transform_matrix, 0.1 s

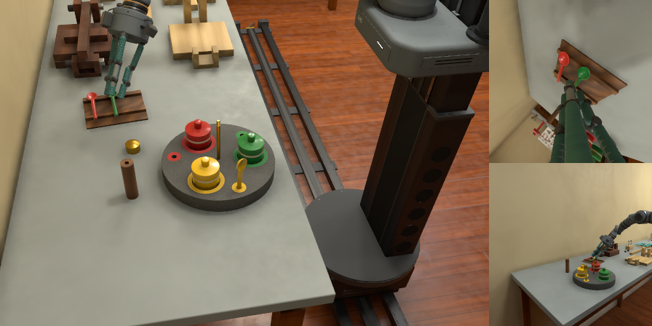R 784 -15 932, 35 60 -73, -13 -73 -67, 24. Base. Camera 677 1046 1647, -16 -72 -68, -98 19 3
matrix: 0.929 -0.133 0.345 0.784 -0.326 -0.734 0.596 -0.015 0.174 -0.666 -0.725 0.932; gripper: 0.024
base: 0.000 0.000 0.000

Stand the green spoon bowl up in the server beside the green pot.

matrix: 0.928 -0.129 0.349 0.785 -0.327 -0.729 0.601 -0.013 0.177 -0.672 -0.719 0.927
